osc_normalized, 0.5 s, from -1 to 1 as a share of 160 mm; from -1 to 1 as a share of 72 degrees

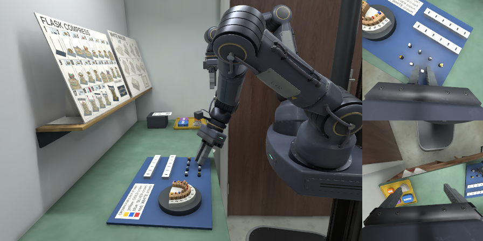R 410 -204 258, 0 0 -100, 0 100 0, 110. L 431 144 32, 41 29 -87, 57 -82 0, 17. Camera 325 804 368, 24 -93 -27, -97 -23 -5

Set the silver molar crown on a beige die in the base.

[0.000, 0.000, 0.000, 0.000, 0.000, 0.000, -1.00, -0.001, -0.002, 0.015, 0.000, 0.000, 0.000, 1.00]
